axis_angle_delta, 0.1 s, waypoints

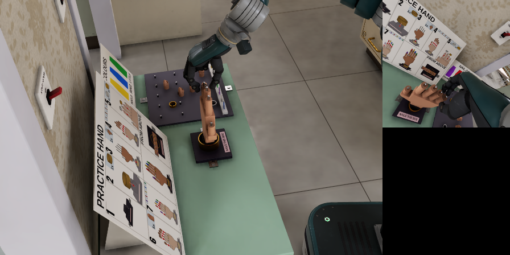R 563 -4 187, 2 -1 -100, 100 4 2, 23, tips 15 28 124, 24 66 125, 6 66 126, -10 41 63, -22 40 57. Base. Camera 527 902 905, 6 -72 -69, -100 -3 -6

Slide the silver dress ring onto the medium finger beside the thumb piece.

position: 0.0 0.0 1.4; rotation: 0.24 0.97 0.03 0.8; gripper: 2.3; thumb: -0.1 0.0 0.0; index: 0.0 0.0 0.0; middle: 0.0 0.0 0.0; ring: 0.0 0.0 0.2; little: 0.0 0.0 0.2
base: 0.0 0.0 0.0
